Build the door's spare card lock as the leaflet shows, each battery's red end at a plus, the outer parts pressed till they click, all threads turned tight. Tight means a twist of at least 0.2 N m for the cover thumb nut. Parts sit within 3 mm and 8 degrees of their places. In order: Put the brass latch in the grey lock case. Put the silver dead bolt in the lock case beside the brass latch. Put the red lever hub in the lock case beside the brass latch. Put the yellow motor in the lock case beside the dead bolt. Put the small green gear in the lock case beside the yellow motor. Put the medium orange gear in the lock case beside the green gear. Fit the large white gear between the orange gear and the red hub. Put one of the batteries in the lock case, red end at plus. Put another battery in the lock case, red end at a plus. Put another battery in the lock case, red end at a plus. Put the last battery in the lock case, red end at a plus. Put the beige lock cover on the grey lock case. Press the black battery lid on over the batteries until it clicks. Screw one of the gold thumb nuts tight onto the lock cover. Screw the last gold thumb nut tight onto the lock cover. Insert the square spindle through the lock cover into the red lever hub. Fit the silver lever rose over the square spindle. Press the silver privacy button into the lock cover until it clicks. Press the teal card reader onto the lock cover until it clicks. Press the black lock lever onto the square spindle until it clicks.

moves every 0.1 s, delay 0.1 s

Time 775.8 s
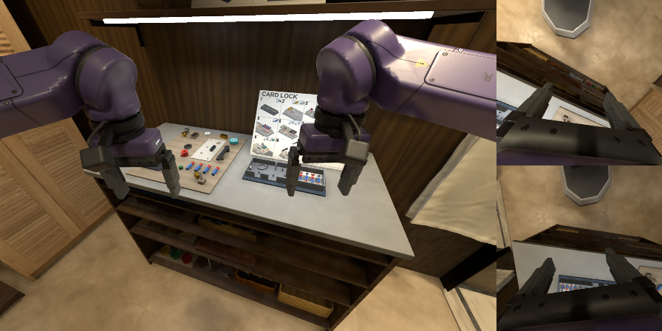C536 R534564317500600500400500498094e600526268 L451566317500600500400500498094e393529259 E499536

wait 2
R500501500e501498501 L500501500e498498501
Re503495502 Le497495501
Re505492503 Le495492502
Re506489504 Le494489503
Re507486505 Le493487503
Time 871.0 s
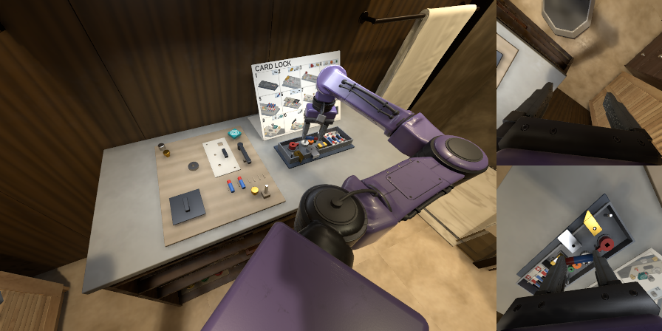C549 R565618388500600499403500526049e600570312 L400583248500600500440500420094e404532164 E447549

R544503523501541500500
R544506523500541499500
R543509522501542499500
R542512521500542499500
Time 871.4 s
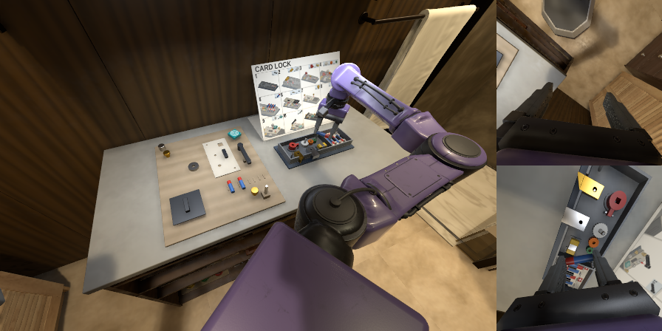C549 R577620394500600499421500561049e599570313 L400583248500600500440500420094e403532164 E447549

R539518519501542500500
R534522516501539500500
R523519511501529500500e497503506
hold
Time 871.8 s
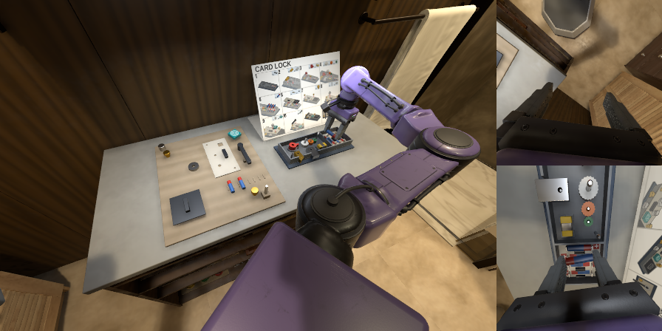C550 R590626401500600500458500591049e597568317 L400583248500600500440500420094e403532164 E447549

hold
hold
R500500500
hold
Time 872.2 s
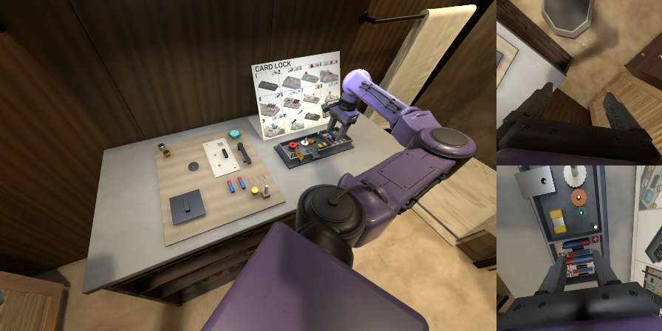C549 R591627401500600500463500593049e597569317 L400583248500600500440500420094e403532164 E447549

hold
R500505500
R499509500
R499513500
R499513500
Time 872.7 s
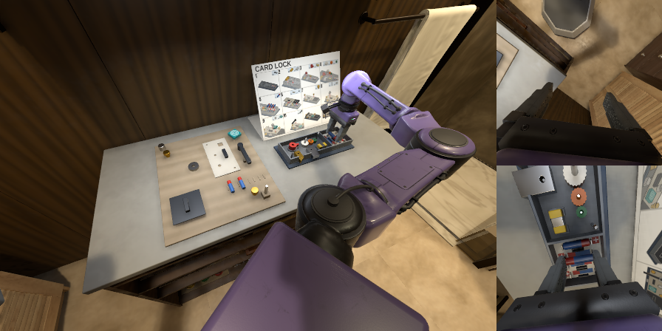C549 R591629401500600500463500593049e597569317 L400583248500600500440500420094e403532164 E447549

R500509500
hold
hold
hold
R500504500499500500510
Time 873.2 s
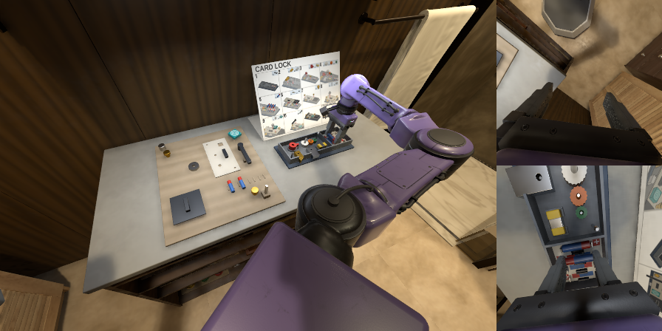C549 R591631402500600501463499593049e597570318 L400583248500600500440500420094e404532164 E447549

R500504500499500499504
hold
hold
R500500501
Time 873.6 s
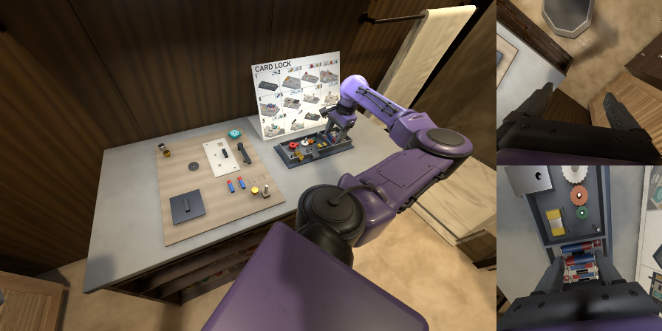C549 R591631401501600500463500593058e597570318 L400583248500600500440500420094e403532164 E447549

R500496501500500500493
R500491501500500500504
R500487501
R500483501
R500488499
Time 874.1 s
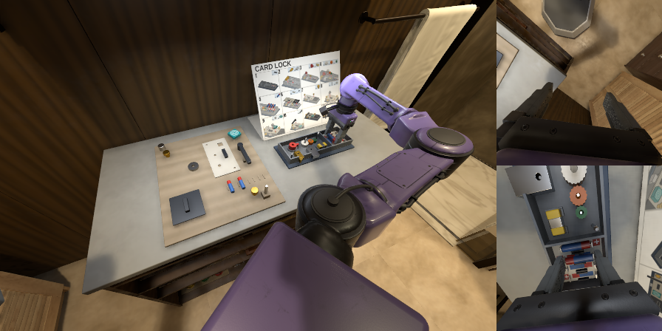C550 R591629401501600500463501593052e597569318 L400583248500600500440500420094e403532163 E447549

R500493499
hold
hold
hold
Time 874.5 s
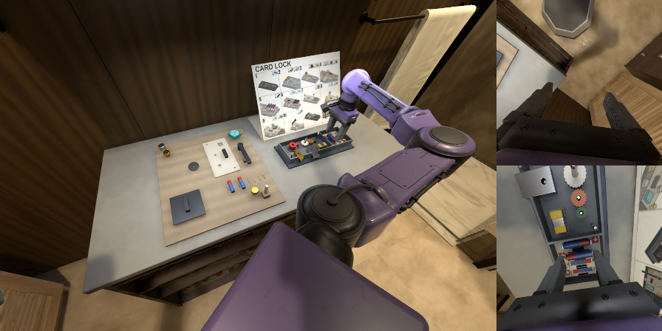C549 R591627401501600500463500593052e597568318 L400583248500600500440500420094e403532164 E447549

R500500499500500500474
hold
R500500500
hold
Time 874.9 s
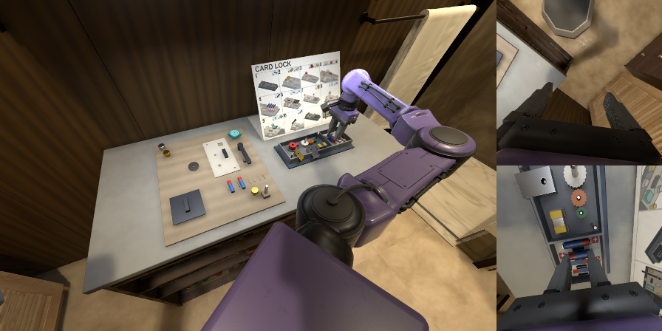C549 R591627401501600500463500593026e597568318 L400583248500600500440500420094e403532164 E447549

R500503500
R500509500
R500516500
R500520500
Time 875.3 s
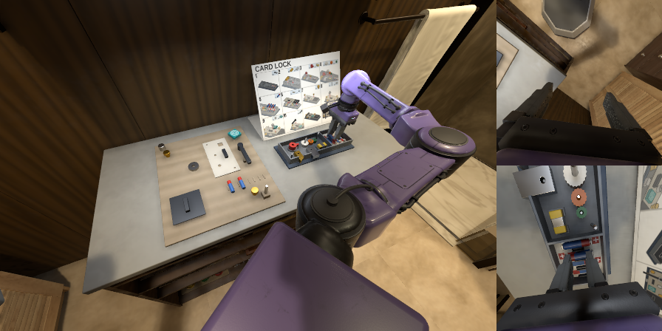C549 R591628401501600500463500593026e597569318 L400583248500600500440500420094e403532164 E447549

R500518500
R500516500
hold
hold
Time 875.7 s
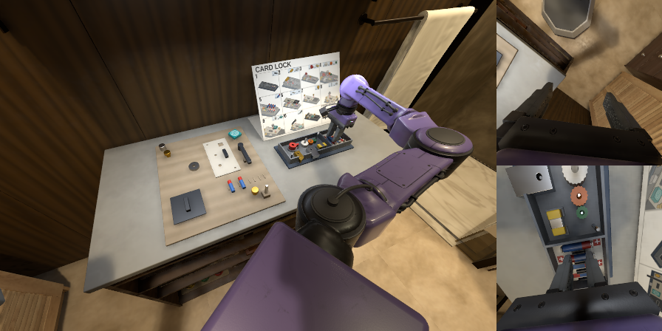C549 R592631402501600501463500593025e597569319 L400584248500600500440500420094e404532165 E447549

hold
R500507501
R499499500499499501500
R496487499499494501500
R490475496499487501500e502499496
R478468490500476501500
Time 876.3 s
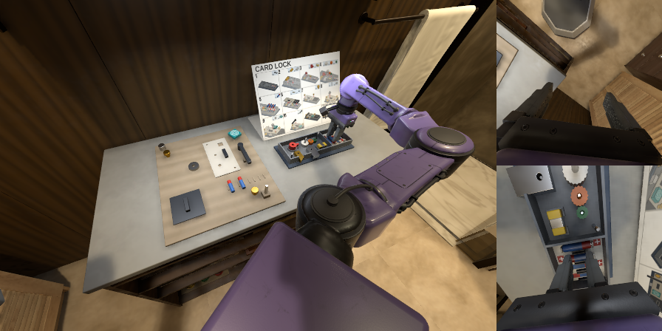C550 R590629401500600500461500592026e597568317 L400583248500600500440500420094e403532163 E447549

R466469482500467500534
R457477478500460500500
R453484477500457500500
R452491476499456500500
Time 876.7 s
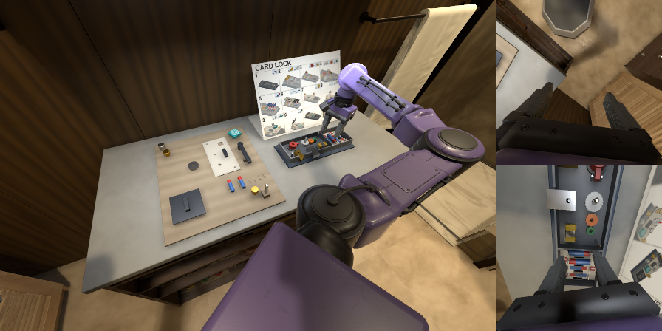C549 R583620397500600500437500578060e599568315 L400582248500600500440500420094e404532164 E447549

R451494475499456500500e504507493
R450496473499456500500
R450498473500456500500
R450499473500456501500
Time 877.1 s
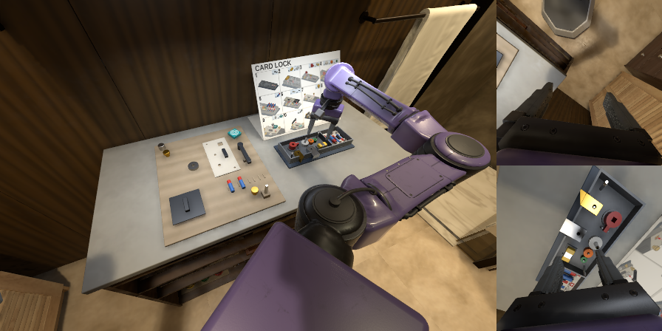C549 R567618390501600500409501540060e600569313 L400583248500600500440500420094e404532164 E447549

R451500473499456501500
R451500473499457501500
R451501472499457500500
R451500472500457500500
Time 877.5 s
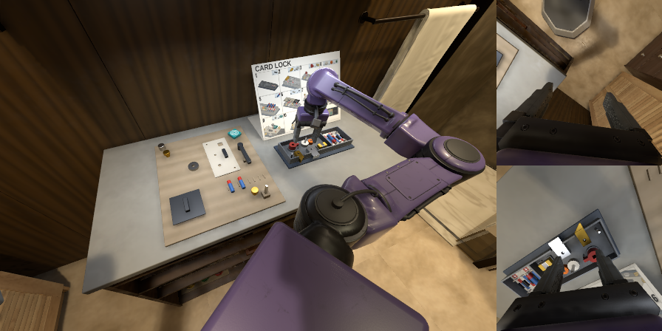C549 R552618382500600500400500494060e600572313 L400583248500600500440500420094e403532164 E447549

R452500471500456500500e494508513
R453500471499456500500e491510515
R453500471499457500500e490509518
R453500471499457500500
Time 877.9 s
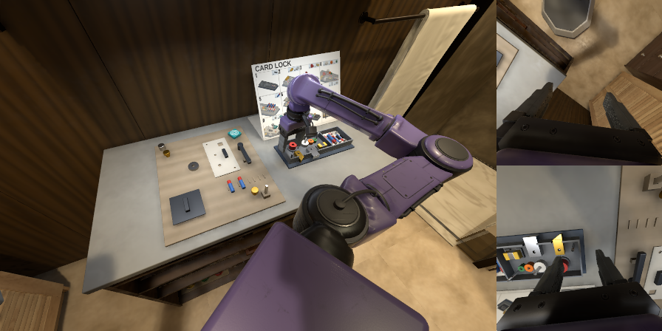C549 R537618373500600500414501450060e598574316 L400583248500600500440500420094e404532164 E447549

R452500470499457501500
R452500470500456501500
R453501470500456501500
R454503469500457500500
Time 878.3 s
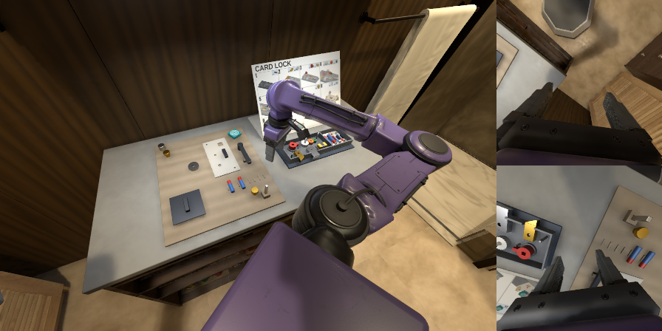C549 R521618363500600500451500413060e593576325 L400583248500600500440500420094e404532164 E447549

R454505469500457500500
R455509469500457500500
R456512470500457500500
R460519472499457501500
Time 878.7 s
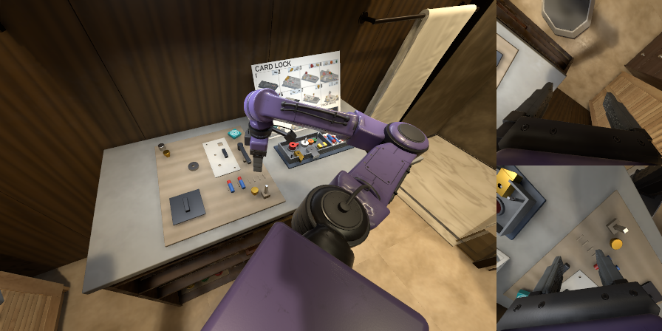C549 R506620353501600500495500400060e585576334 L400583248500600500440500420094e404532164 E447549

R465524475499460500500
R476520483499470501500
R487513490
hold
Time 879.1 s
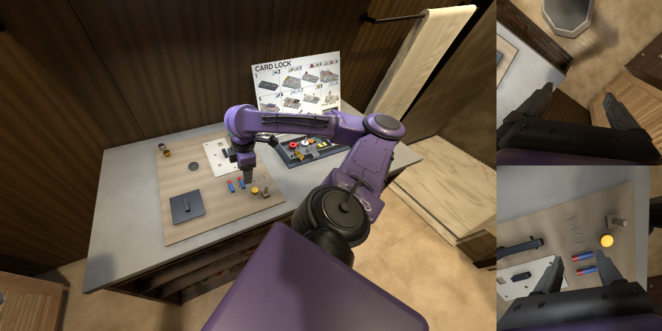C549 R496626346501600500535499406060e579575340 L400583248500600500440500420094e404532164 E447549

hold
hold
hold
R500508500
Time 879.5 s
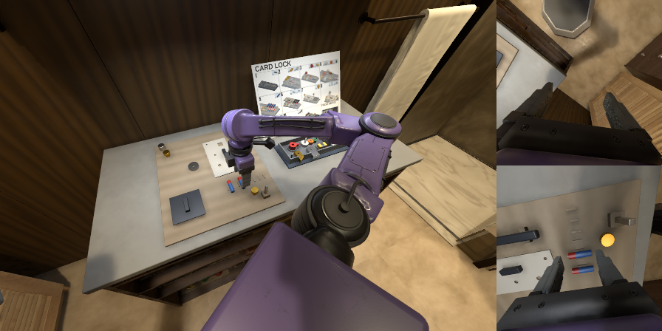C549 R495627346500600500538500408060e579575340 L400583248500600500440500420094e403532164 E447549

R500516499500501500500
R500520499
R500518499
R500511500
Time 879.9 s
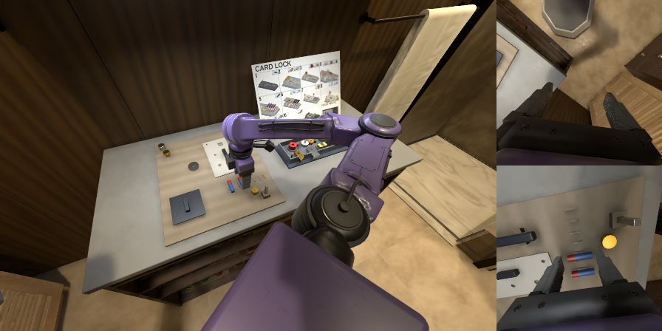C549 R495631345500600500537500407060e579576340 L400583248500600500440500420094e403532164 E447549

R500506500
hold
R500501500500500500460
R500500500500500500460
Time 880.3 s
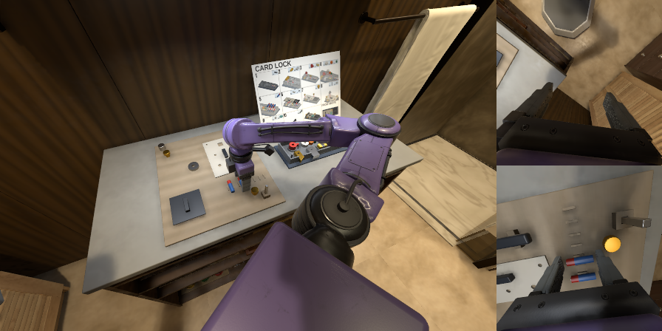C549 R495633345500600500537500407060e579576340 L400583248500600500440500420094e404532164 E447549

R500500500500500500460
R500500500500500500490
R500498500500500500490
R500487500500500500490
R502475501501502500500
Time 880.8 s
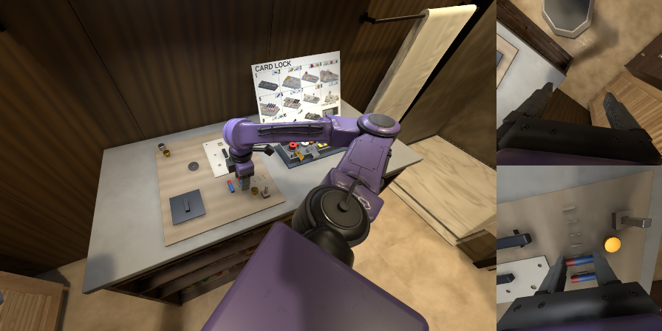C549 R495633345500600499537500407049e579576340 L400583248500600500440500420094e404532164 E447549

R509467509500511500500
R519467518500522500500
R530473529500532500500
R537480535500538499500
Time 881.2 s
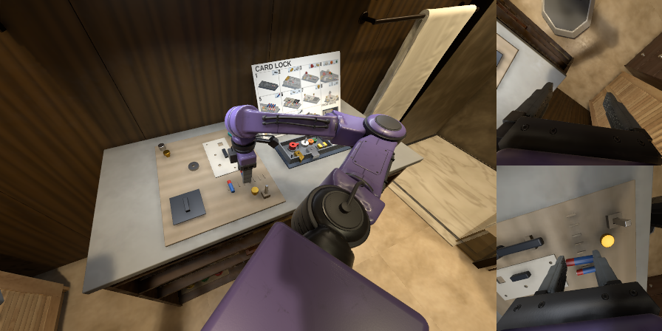C549 R498624348500600500525500403049e581576339 L400583248500600500440500420094e404532164 E447549

R542487538500541499500
R543492538500542499500
R545495538500542499500
R545497537500542500500
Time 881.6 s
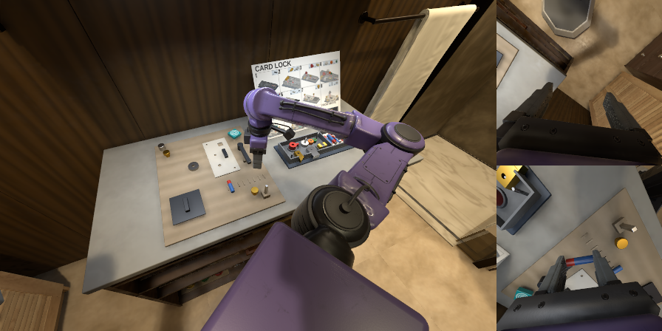C549 R512620361500600500477500403049e589577330 L400583248500600500440500420094e404532164 E447549

R547499536500542500500
R547500535501542500500
R549500534501542499500
R549500533501542499500
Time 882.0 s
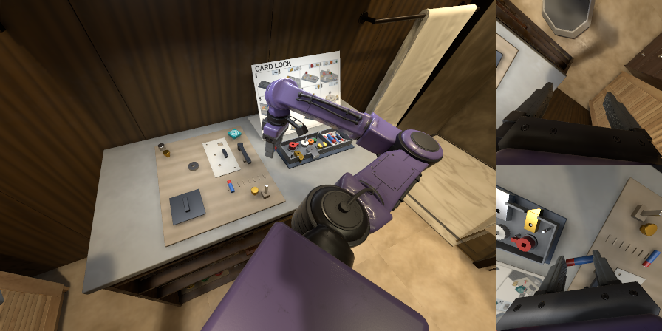C549 R527619372500600500436499423049e594577323 L400583248500600500440500420094e403532164 E447549

R550499532500543499500
R550500531500543500500
R551500530500542500500
R551500529501542500500
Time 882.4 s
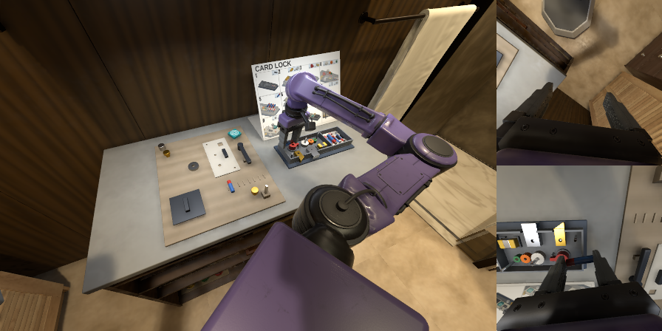C549 R542619382500600499409500459049e597575319 L400583248500600500440500420094e403532164 E447549

R552499528501542499500
R553499526500542499500
R553499525500542499500
R553500524500542500500
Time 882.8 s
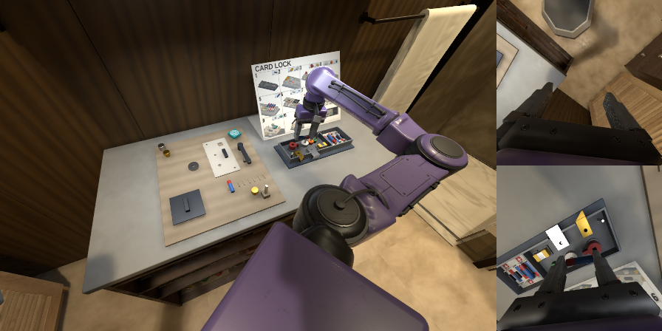C549 R557619390500600499400500498049e598574317 L400583248500600500440500420094e403532164 E447549

R554500523501542500500
R555500522501542499500
R555501521501542499500
R556502520500542499500
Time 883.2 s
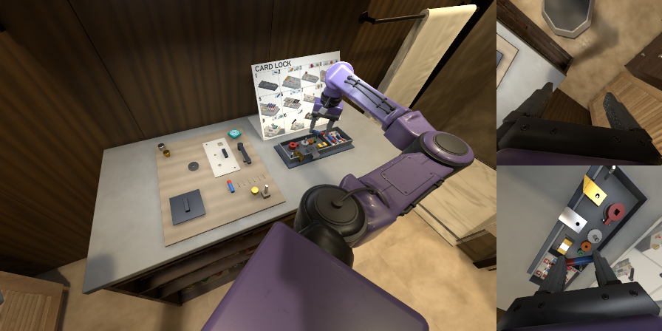C549 R576619397500600500412500547049e598571317 L400583248500600500440500420094e403532164 E447549

R556505519500542500500
R555508517501542500500
R552514515501541499500e495502510
R547518512501539499500
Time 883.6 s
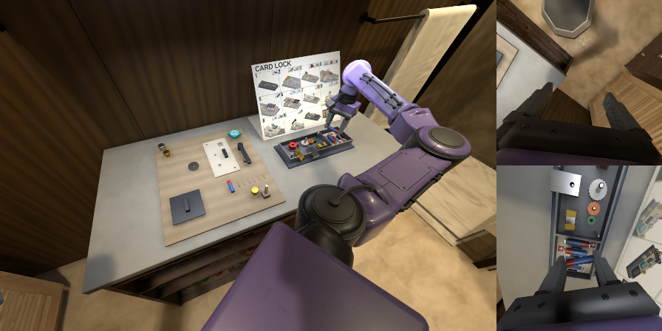C550 R593622403500600499441500581049e596569319 L400583248500600500440500420094e403532164 E447549

R533515509500528499500
hold
hold
hold
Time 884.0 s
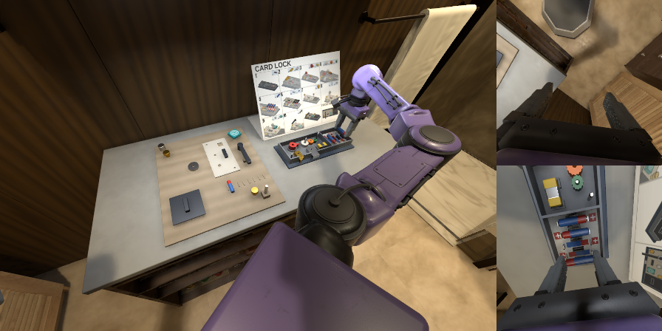C550 R601626405500600499463501593049e595570322 L400583248500600500440500420094e403532164 E447549

hold
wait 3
R499500499
hold
hold
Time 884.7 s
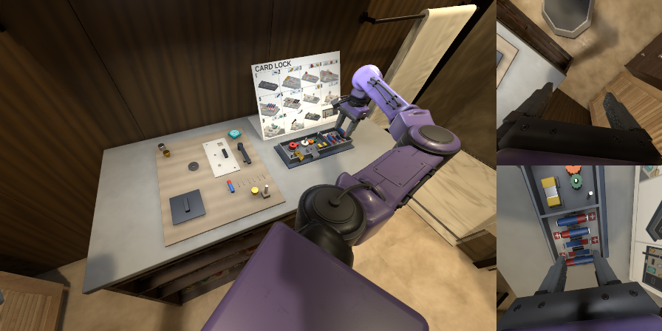C550 R601625405500600499463501593049e595570322 L400583248500600500440500420094e403532164 E447549

R500500500
hold
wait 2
R500507500
R500513500
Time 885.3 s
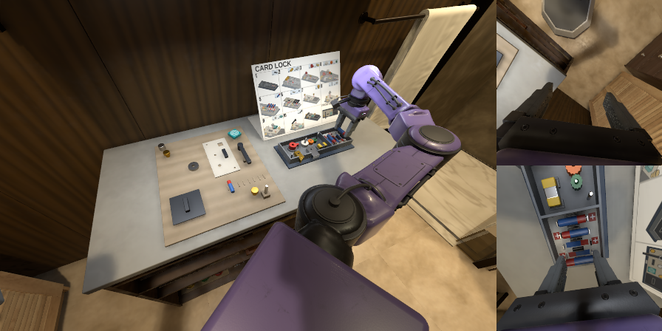C549 R601626405500600499463501593049e595571322 L400583248500600500440500420094e403532164 E447549

R500517500
R500516500501500500500
R500511500
hold
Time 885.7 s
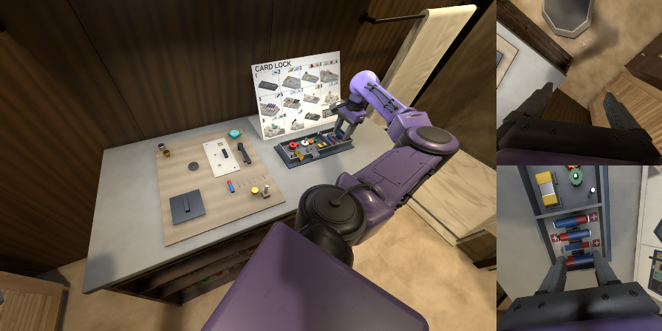C550 R601630405500600500463500593049e595571322 L400583248500600500440500420094e403532164 E447549

hold
hold
hold
R500503500499500500510
R500503500499500500504
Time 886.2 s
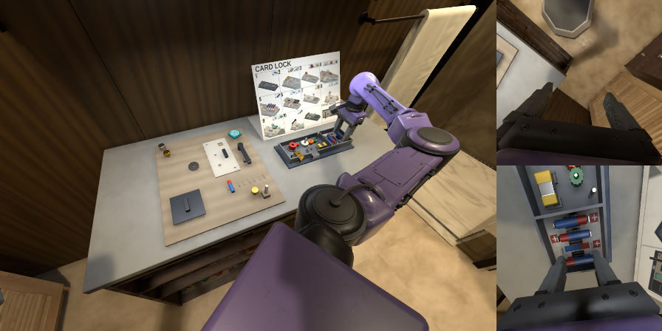C549 R601631405500600501463500593049e595571322 L400583248500600500440500420094e404532164 E447549

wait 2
R501500500
R501495500
R501491500
R500486500
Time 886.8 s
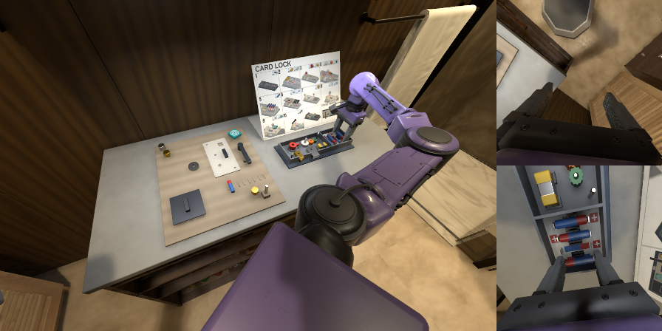C549 R601630405500600500463500593053e595571322 L400583248500600500440500420094e403532164 E447549

R500487499
hold
hold
R500499500
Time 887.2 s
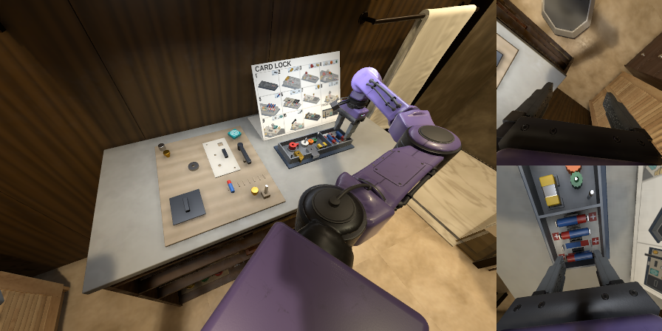C549 R601627405500600500463500593053e595570322 L400583248500600500440500420094e404532164 E447549

hold
R500499500500500500473
hold
hold
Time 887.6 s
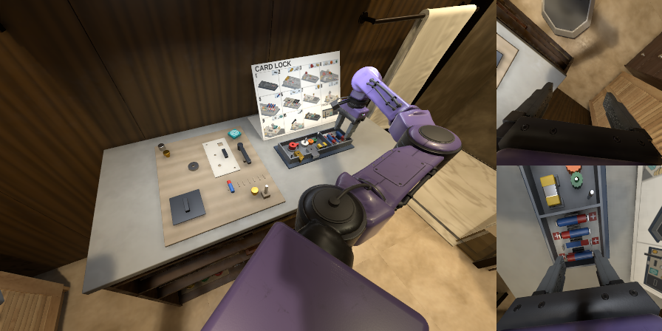C550 R601627405500600500463501593041e595570321 L400583248500600500440500420094e403532164 E447549

hold
R500504500
R499510500
R499516500
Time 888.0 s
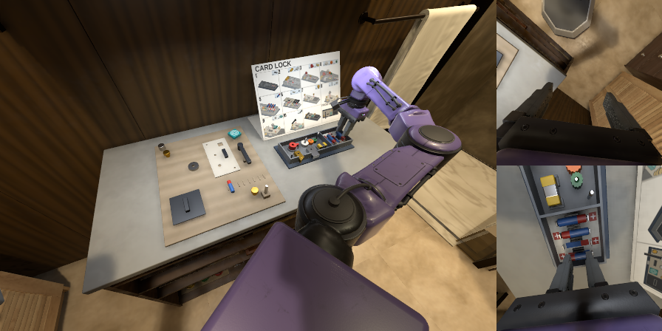C549 R601627405500600500463500593026e595570322 L400583248500600500440500420094e403532164 E447549

R500520500
R500518500
hold
R500513501
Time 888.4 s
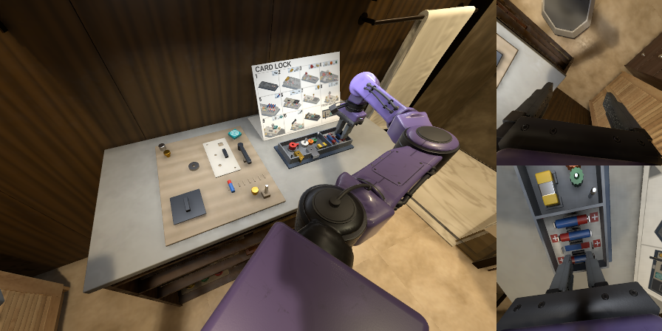C549 R601631406501600501463500593026e595571323 L400583248500600500440500420094e404532165 E447549

hold
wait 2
R500506501
R500499500
R498488500499498501500
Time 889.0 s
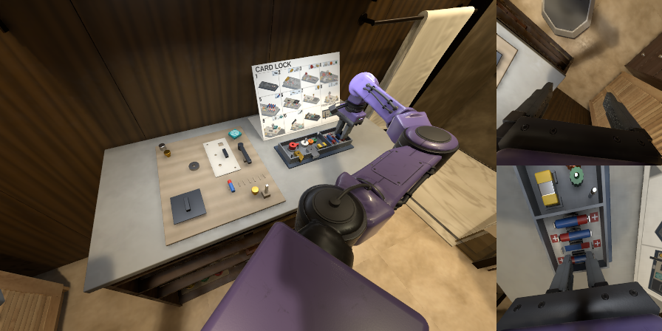C549 R601630406501600500463500593026e595571323 L400583248500600500440500420094e404532165 E447549

R494476497500495501500
R481470490500485501500e506496490
R468471481500474500534e510498481
R456479474500465500500e512502478
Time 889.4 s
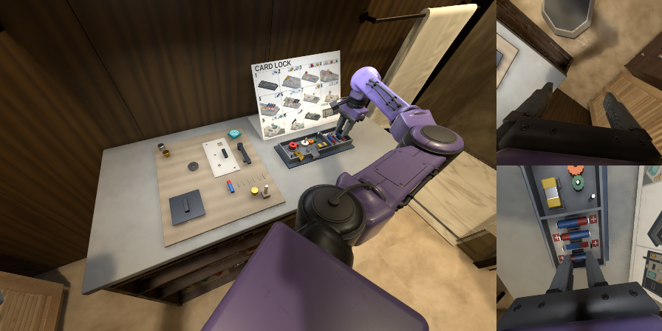C550 R599625404500600500459500591026e596570320 L400583248500600500440500420094e403532163 E447549

R449486472500460500500
R447492471499459500500
R445495470499458500500
R445497469499458500500
